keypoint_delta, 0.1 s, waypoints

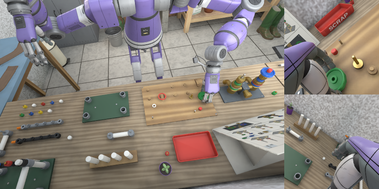R -424 347 442, 0 100 0, 14 0 -99, 96, tips 15 -12 123, 21 106 124, 4 106 125, -13 107 122. L 270 647 377, 0 100 0, 5 0 100, 49, tips 14 -15 124, 24 -79 125, 6 -78 126, -10 -42 56. Base. Camera 663, -8 85 52, 100 9 0

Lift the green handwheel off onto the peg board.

R501500501499500499499499499 L500484500499499505501499495t500502500i500496500m500496500r500500501 B500500500
